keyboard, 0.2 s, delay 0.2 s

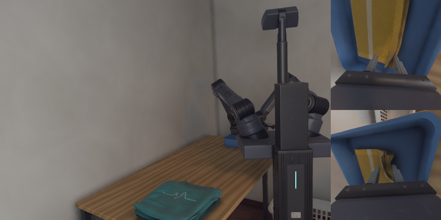R 716 587 1927, 23 92 31, -56 39 -73, 35. L 551 589 2054, 24 92 31, -56 39 -73, 45. Base. Camera 1404, -1 15 99, 100 8 0

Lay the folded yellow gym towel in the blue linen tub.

R> a3 r1 s5 k2 j2 z20 L> a3 s5 k2 j1 z11
